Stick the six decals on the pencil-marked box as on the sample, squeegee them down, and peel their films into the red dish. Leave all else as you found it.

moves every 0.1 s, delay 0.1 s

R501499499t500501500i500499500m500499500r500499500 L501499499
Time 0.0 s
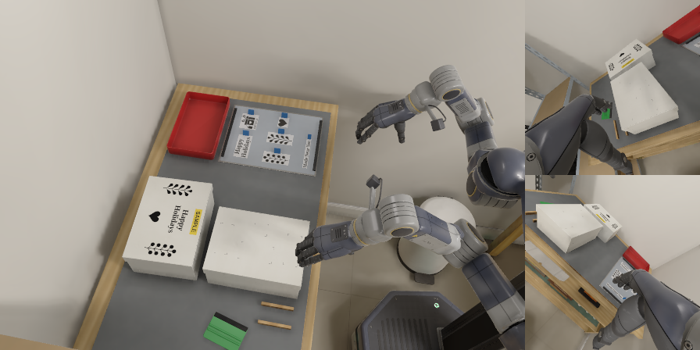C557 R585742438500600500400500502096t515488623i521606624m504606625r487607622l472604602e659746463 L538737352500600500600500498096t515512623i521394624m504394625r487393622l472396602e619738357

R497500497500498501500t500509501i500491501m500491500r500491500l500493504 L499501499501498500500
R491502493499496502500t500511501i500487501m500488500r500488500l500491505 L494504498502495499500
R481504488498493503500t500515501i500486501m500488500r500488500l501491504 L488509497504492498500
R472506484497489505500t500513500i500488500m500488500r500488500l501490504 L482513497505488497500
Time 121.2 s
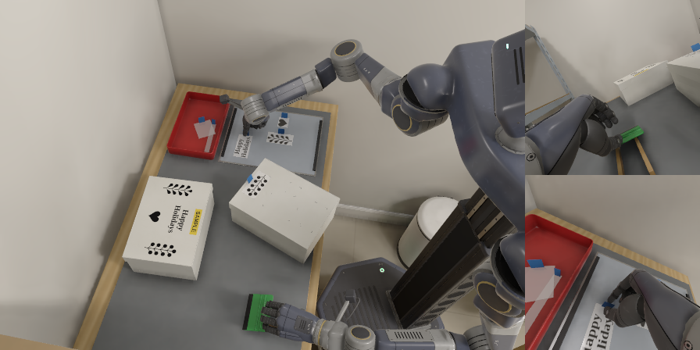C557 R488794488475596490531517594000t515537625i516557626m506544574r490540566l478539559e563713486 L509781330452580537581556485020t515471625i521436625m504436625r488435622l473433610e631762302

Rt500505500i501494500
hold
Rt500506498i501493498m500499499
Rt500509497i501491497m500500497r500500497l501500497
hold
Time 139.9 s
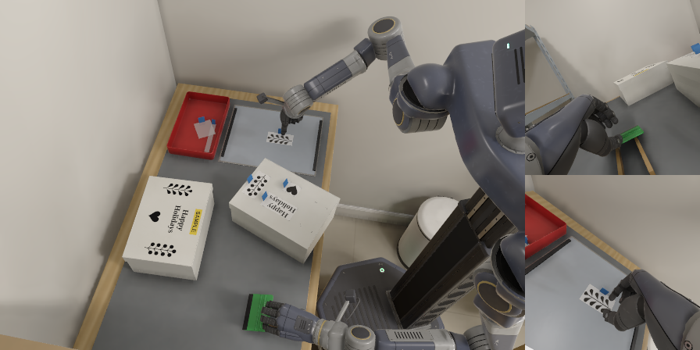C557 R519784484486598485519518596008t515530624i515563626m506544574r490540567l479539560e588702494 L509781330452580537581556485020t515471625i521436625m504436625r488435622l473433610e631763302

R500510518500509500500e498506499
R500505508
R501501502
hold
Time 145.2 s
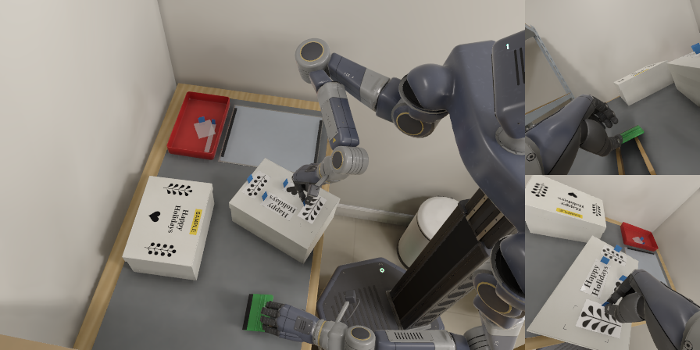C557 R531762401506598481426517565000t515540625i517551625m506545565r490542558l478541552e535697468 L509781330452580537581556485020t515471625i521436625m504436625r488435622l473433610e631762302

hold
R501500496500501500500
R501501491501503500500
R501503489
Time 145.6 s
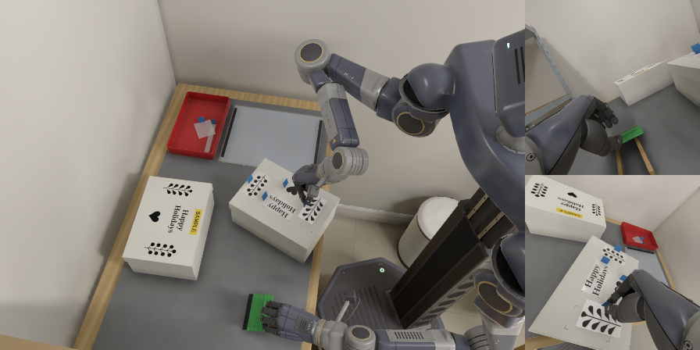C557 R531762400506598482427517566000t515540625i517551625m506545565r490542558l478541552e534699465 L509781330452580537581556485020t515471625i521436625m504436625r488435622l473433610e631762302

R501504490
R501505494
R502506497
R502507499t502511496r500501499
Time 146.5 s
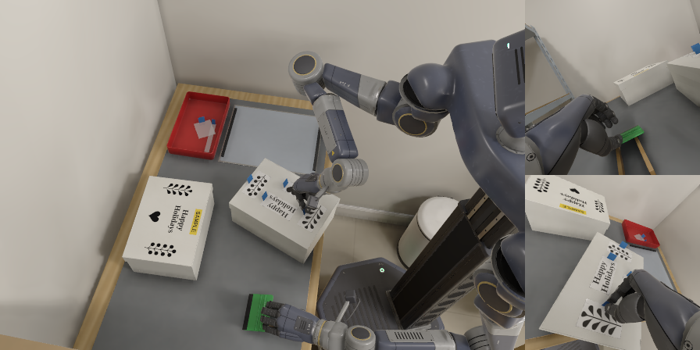C557 R531766397506598482427517567000t515541625i517552626m506545565r490542557l478541552e531702461 L509781330452580537581556485020t515471625i521436625m504436625r488435622l473433610e631762301

Re498498499 Le499504511
Le499504514
Le498503514
Le498502513
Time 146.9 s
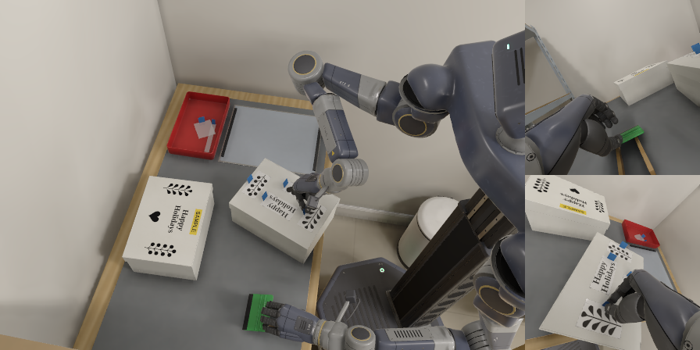C557 R531766397506598482427517567000t515541625i517552626m506545565r490542557l478541552e531701461 L509781330452580537581556485020t515471625i521436625m504436625r488435622l473433610e631763306

hold
hold
hold
Rt502510497i501494498 L501500500
Rt501505499i500497499 L502502501501500503500
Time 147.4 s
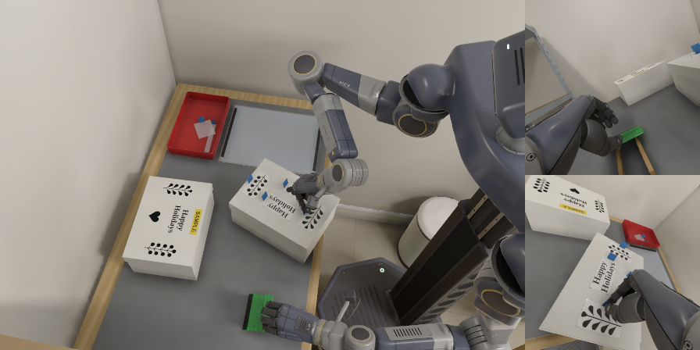C557 R531766397506598482427517567000t515541625i517552626m506545565r490542557l478541552e531701461 L509781330452580537581556485020t515471625i521436625m504436625r488435622l473433610e631764308

Rt500499500i500501500 L503505501501500506500e506498497
Rt500499500i500502501 L505510500502500509500e509498498
Rt500498500i499503501 L506513500502500511500e510498501
Rt500497500i499505501 L505516500502500512500
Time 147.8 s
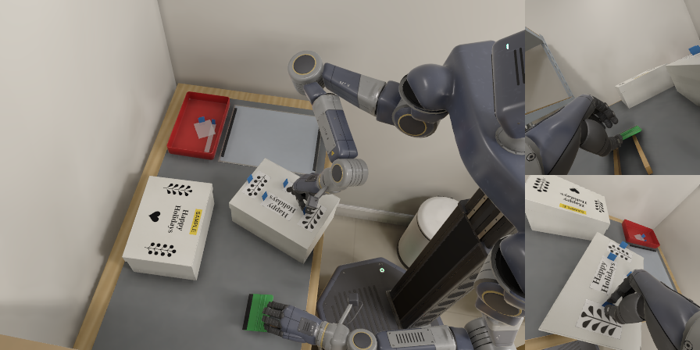C557 R531767397506598482427517567000t515539625i517552626m506545565r490542557l478541552e531701461 L510784330444573539575564486020t515471625i521436625m504436625r488435622l473433610e633763307

Rt501492499i499509500m500499503r500500502l500500502 L503516500502499511500
R501499500t500493500i499509500m500499505r500499504l500500503 L497516500501499508500
R501497500t500496500i499506499m500500506l500500503 L492516501
R500491501t500499500m500501504l501498505 L489510503
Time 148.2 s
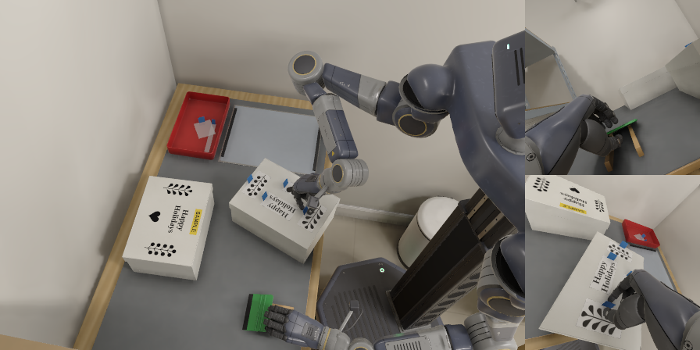C557 R531766397506598482428517567006t515532625i515561626m506544569r490541560l478541555e531701461 L508792330434564539566574488020t515471625i521436625m504436625r488435622l473433610e633764311

R499486504i500501499m500500502r500500502l501498503 L488504503
R492484510498498501500t500499500i500502500m500500502r500500502l501499503 L488501502
R484486515495497500500r500500502l500500502 L488501502
R473488522492495499500m500500502r500500502e542481548 L488501503t499501500
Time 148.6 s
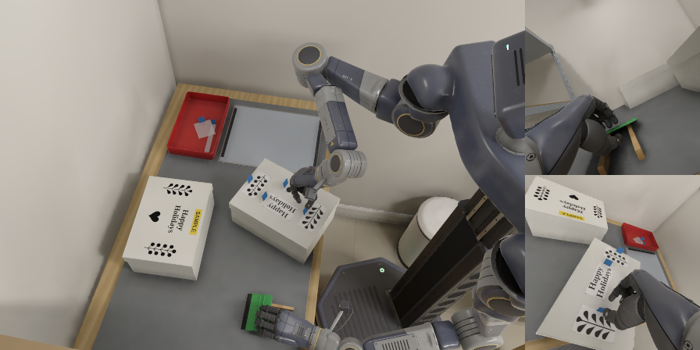C557 R527760400506597479426519565007t515531625i515563626m507544572r490541563l479539558e537697470 L502794331434564540566574488019t516469624i521436625m504436625r488435622l473433610e627765314

R464489529491493500500r500500502e554482551 L490501503t499497500i500503500m500503500r500504500l500504500
R460490532490492500500e557489543 L494500501t499496500i500504500m500505500r500506500l500506500
R460491532489492500500m500499501r500500501e552496531 Li500505500
R460492532489492500500r500499501 Lt500496500i500505500m500505500r500506500l500506500
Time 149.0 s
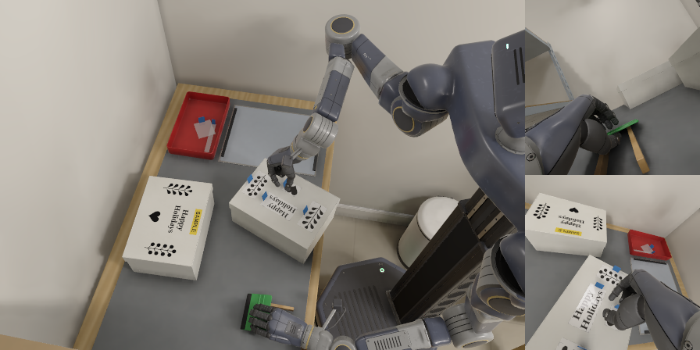C557 R513756412510594467421528554008t515531625i515563626m507544573r490541565l478540559e555692485 L499794332435565539566574488013t515467624i521439625m504439625r488439622l473438610e623765316

R459495532490491500500 Lt500496500i500505500m500505500r500506500l500506500
R459499531490491499500r500499501 Lt500495500i500505500r500506500l500506500
R459503531489492498500 L501500500t500501500i500505500m499500500r500500499l500505500
R459506532489492498500 Lt500500499i500505500
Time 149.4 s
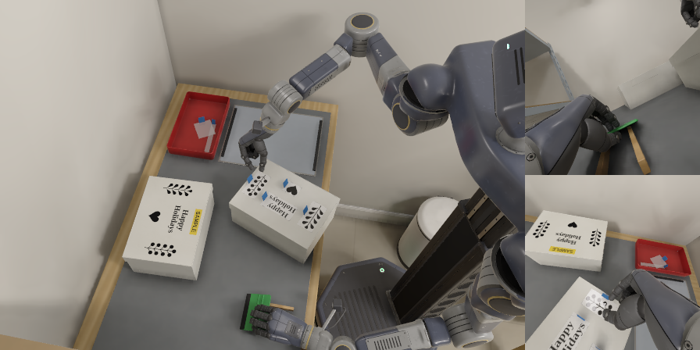C557 R495755425516587453415537538007t515531625i515563626m507543574r490540566l478540559e568695491 L499794332434564539566574488007t515465625i521445625m504443626r487443623l473445610e623765316

R460508531490492499500e488519493 Lt500494498i500501499m500502499r500503499l500503500
R462509529491492498500 Lt501485496i500503498m500504499r500502499
R465509526492492498500 Lt502479494i499506497m501506498r500502499
R473508520494494499500 Lt503479492i499509496m500506497r501504498l500502499
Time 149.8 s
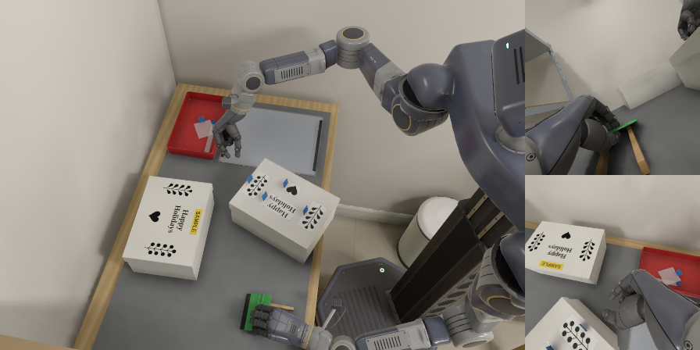C557 R475759440527577442413545519007t515531625i515563626m507543574r490540566l478540559e561705487 L499794332434564539566574488004t515463624i521445625m504443626r487442622l473447610e623765316

R482505514496497500500 Lt502481493i499510496m501507497
R492501507498499500500 Lm500507497r501504499
Ll501502499
hold
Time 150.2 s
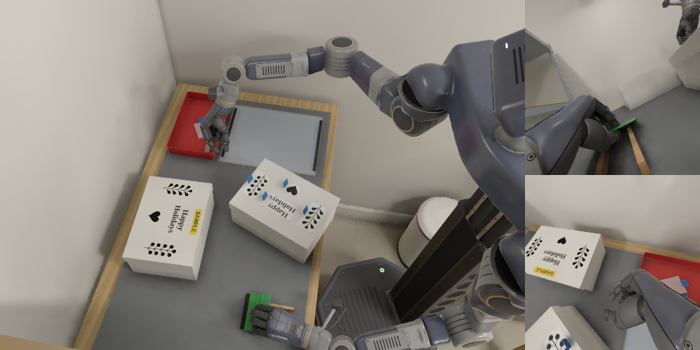C557 R470760444529574439413547514007t515531625i515563626m507543574r490540566l478540559e556707484 L499794332434564539565575488003t515462624i521445625m504443625r488443622l472447610e623765316

hold
L499497499
L497493500
L497490500
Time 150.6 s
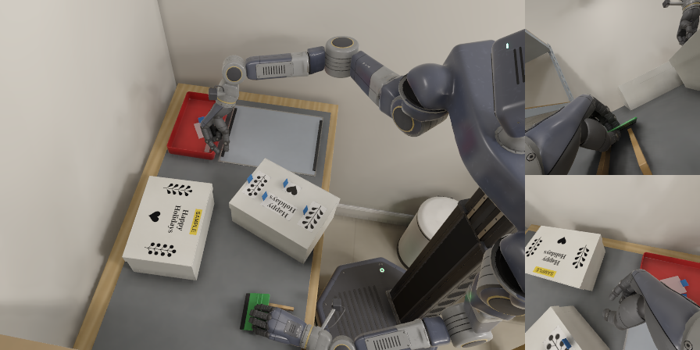C557 R470760444529574439413547515007t515531625i515563626m507543574r490540566l478540559e556707484 L498792332434564539566574488002t515462624i521445625m504444625r488444622l473448609e623765316

R501499499 L497486500
L498476501
L498467504500501499500t501484494i499512496l499500500
L496465513498503496500
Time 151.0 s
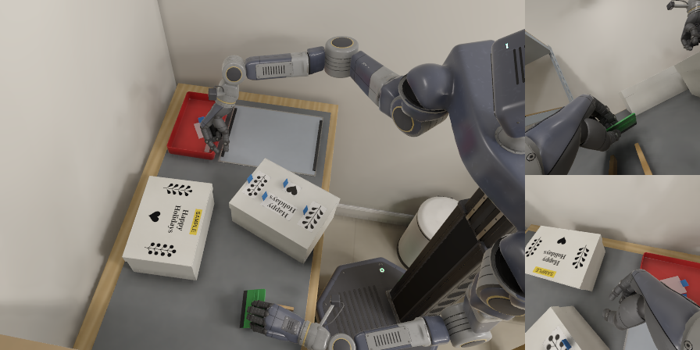C557 R470760444529574439413547515007t515531625i515563626m507543574r490540566l478540559e556707484 L497783334435565540566574487002t516461624i521444626m504444625r488445621l473449609e623765316

L493466522497505492500
L492466530496507490500
L490467535495508488500
L490468538494508486500t500484494i500513494m501504498l501501500
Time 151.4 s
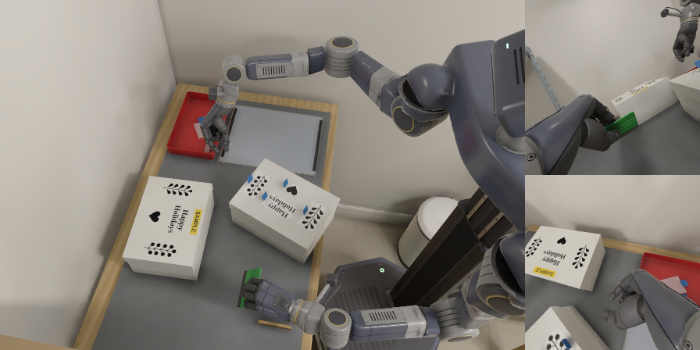C557 R470760444529574439413547515007t515531625i515563626m507543574r490540566l478540559e556707484 L494768347449576541574563476001t516461624i520444626m504445625r488446621l472448609e612766322

L490469540493507485500e452492531
L491471543493508486500
L493474546493508486500
L496478547493508487500
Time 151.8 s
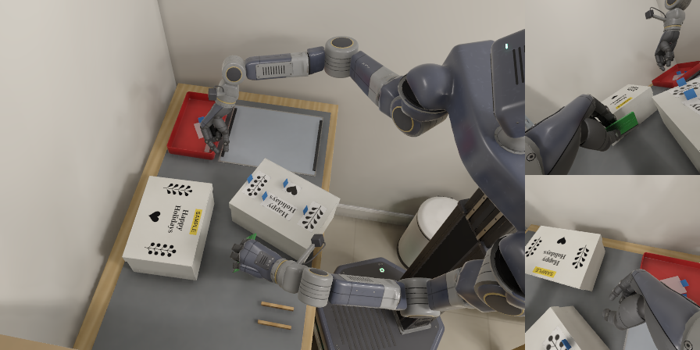C557 R470760444529574439413547515007t515531625i515563626m507543574r490540566l478540559e556707484 L490756366472589537582542461001t516461624i520444625m505445625r488446621l473449609e592760335

L498482550493508488500
L500487552493508489500
L502492553493507489500
L504496553493506490500e480474526
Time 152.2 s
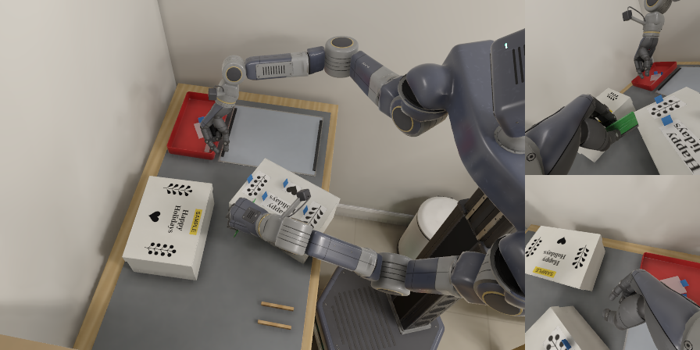C557 R470760444529574439413547515007t515531625i515563626m507543574r490540566l478540559e557707484 L490751386491595530582525449001t516461624i520444625m505445625r488446621l473449609e581753343

L505498553494506491500e483473526
L506498553494507492500e483472524
L505499550494506492500e483470522
L505499542495505493500e485470519
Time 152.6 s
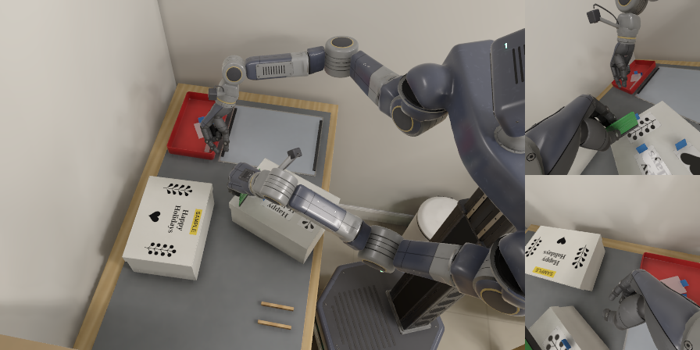C557 R470760444529574439413547515007t515531625i515563626m507543574r490540566l478540559e557707484 L492751409507598520579507439001t516461624i520444625m505445625r488446621l473449609e572741354

L504499530497504495500t499485495m500503499
L503499518498502497500
hold
hold
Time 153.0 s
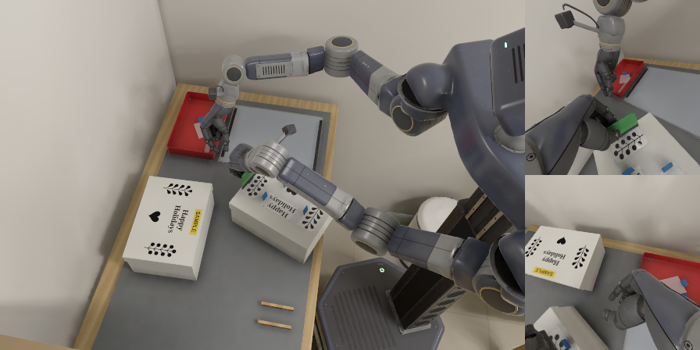C557 R470760444529574439413547515007t515531625i515563626m507543574r490540566l478540559e557707484 L494751421515598514576497435001t515461624i520445625m504445625r488446621l473449609e568731361

hold
hold
L501506500501499499500
L500512499502498498500
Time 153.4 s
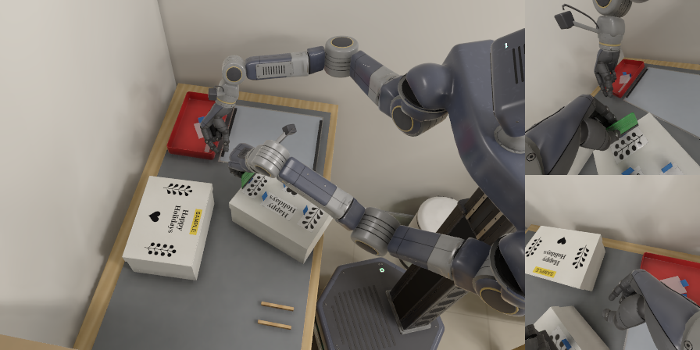C557 R470760444529574439413547515007t515531625i515563626m507543574r490540566l478540559e557707484 L494752421516598515577498436001t515461624i520445625m504445625r488446621l473449609e568731361

L500514498502498498500
L501512498
L501509499501499499500
L501506499i500512495l502501499
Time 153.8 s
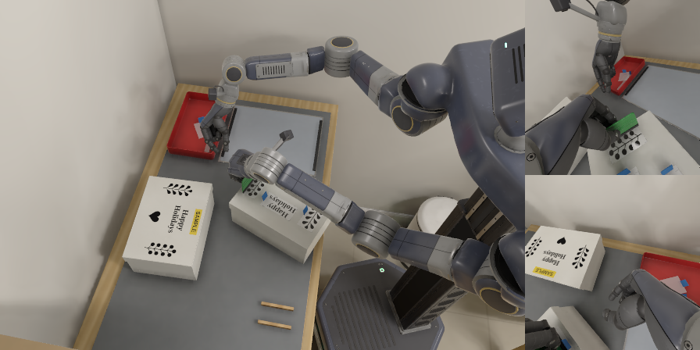C557 R470760444529574439413547515007t515531625i515563626m507543574r490540566l478540559e557707484 L493757421518597517578497437001t515461624i520445625m504445625r488446621l473449609e568732360

L501505499
L502506499
L502505499
Li499510496l499499500
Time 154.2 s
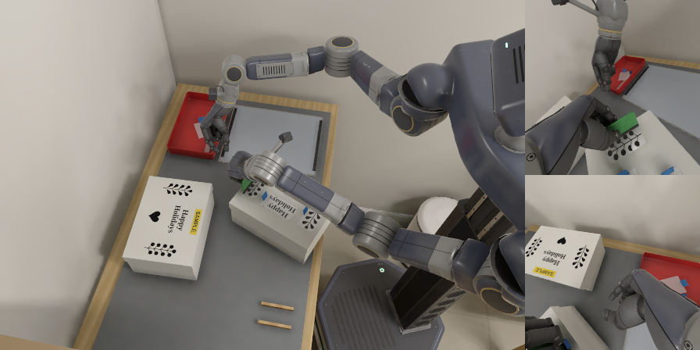C557 R470760444529574439413546515007t515531625i515563626m507543574r490540566l478540559e557707484 L493758421518597518578497438001t515461624i522446625m504446625r488446621l474449608e569733359

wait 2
Lt500485494m500502499l499499501
L503504498
L506504496
L510504493
L513504492
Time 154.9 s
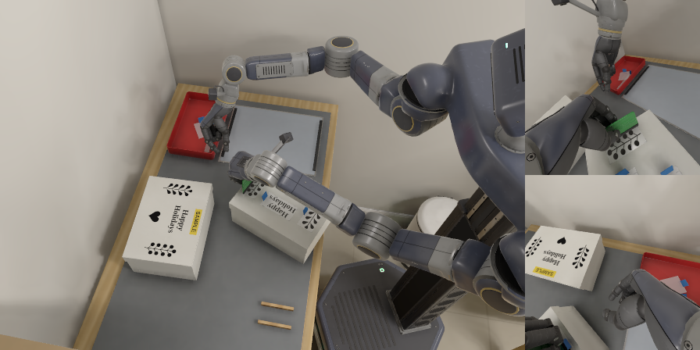C557 R470760444529574439413547515007t515531625i515563626m507543574r490540566l478540559e556707484 L494759420517597518578498438001t515461624i522446625m504445625r488446621l473447609e570735359

L514504492
L514504492
L514504492
L513504492
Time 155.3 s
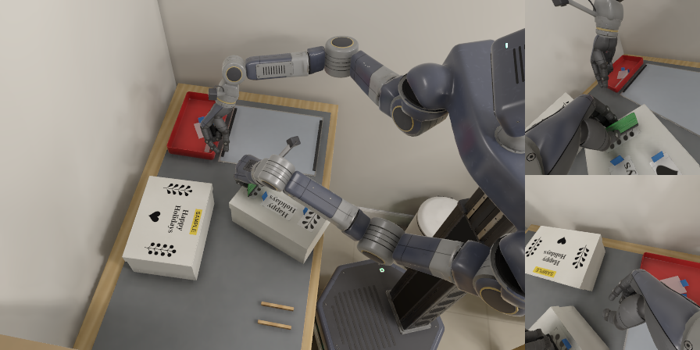C557 R470760444529574439413547515007t515531625i515563626m507543574r490540566l478540559e556707484 L498759418517597518578498438001t515461624i522446625m504445625r488446621l473447609e573738358

L511504492
L509504494
L507502496
L505497498
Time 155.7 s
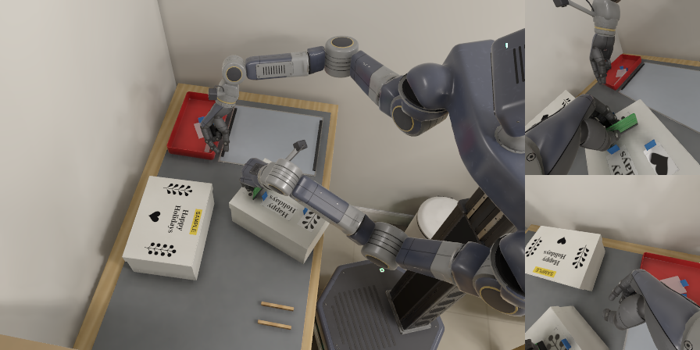C557 R470760444529574439413546515007t515531625i515563626m507543574r490540566l478540559e556707484 L502759415517597518578498438001t515461624i522446625m504445625r488446621l473447609e575742357

L503490499t501485495r500502499l500501499
L501480500
L501475497
L503481486
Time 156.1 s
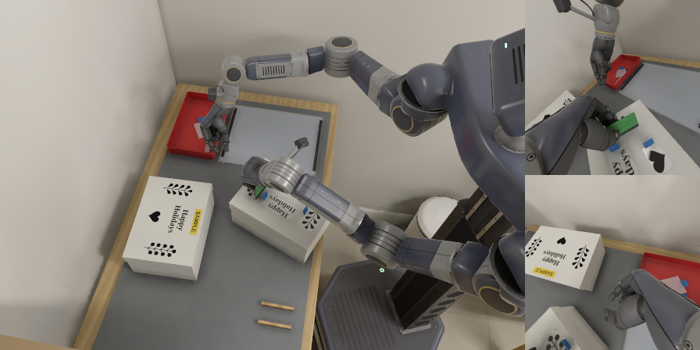C557 R470760444529574439413547515007t515531625i515563626m507543574r490540566l478540559e556707484 L502753415518597518578497438001t515461624i522446625m504445625r488446621l473448609e574739358

L504490475
L504497475
L503500482
L502500491
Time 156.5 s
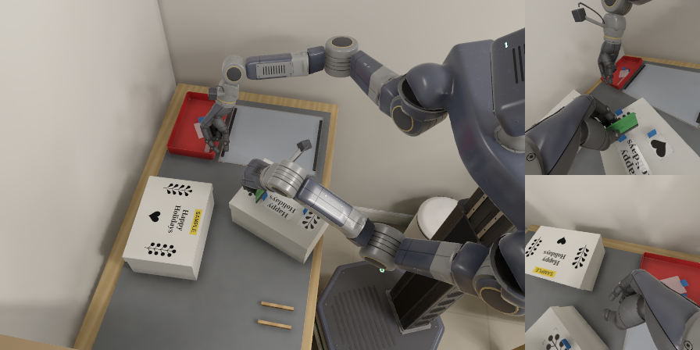C557 R470760444529574439413547515007t515531625i515563626m507543574r490540566l478540559e556707484 L504750406518597518578497438001t515461624i522446625m504445625r488446621l473448609e574742355

L502500497
hold
hold
L501506499
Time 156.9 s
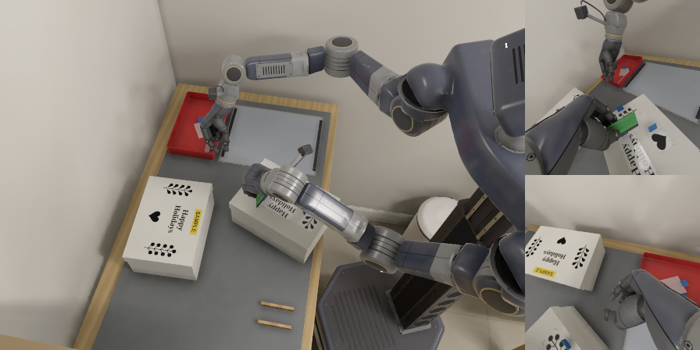C557 R470760444529574439413547515007t515531625i515563626m507543574r490540566l478540559e557707484 L504750405518597518578497438001t515461624i522446625m504445625r488446621l473448609e574742354

L500512499500499499500
L500514499500498498500e504503501
L501513499
L502511500500499500500
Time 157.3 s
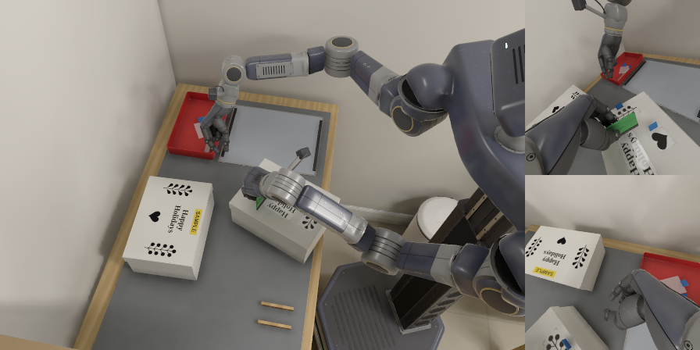C557 R470760444529574439413547515007t515531625i515563626m507543574r490540566l478540559e556707484 L503755405520596518579495439001t515461624i522446625m504445625r488446621l473448609e576744354

L501508499t502485495i498511496m500503499r500503499l501500500
L501505499
L501504499
hold
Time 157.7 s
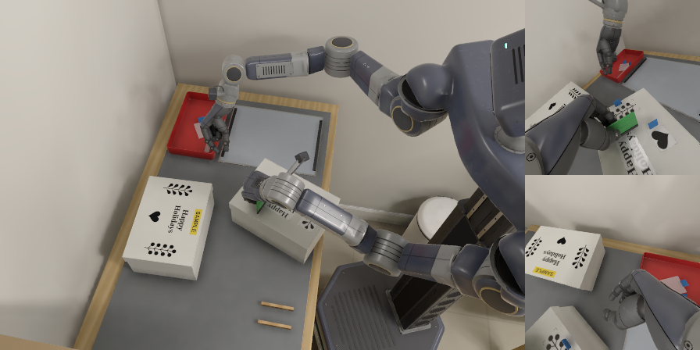C557 R470760444529574439413547515007t515531625i515563626m507543574r490540566l478540559e557707484 L503758405519596518580495440001t515461624i521445625m504445625r488447621l473448609e577745353

L503502499l499499500
L506502496
L510502493
L513502492
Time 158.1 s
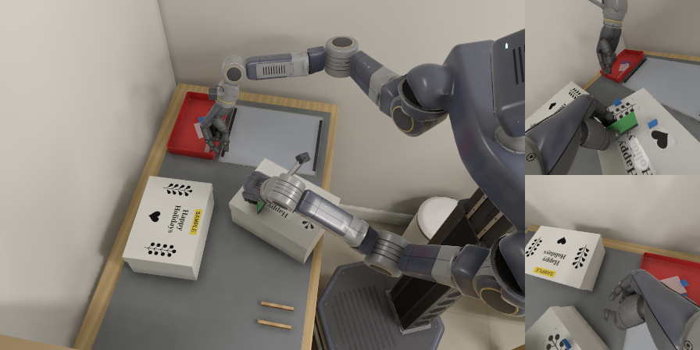C557 R470760444529574439413547515007t515531625i515563626m507543574r490540566l478540559e556707484 L504758404519596519580496440001t515461624i520446625m504445625r488447621l473447609e578746353

L514502491
L514502491
L514502491
L514502491
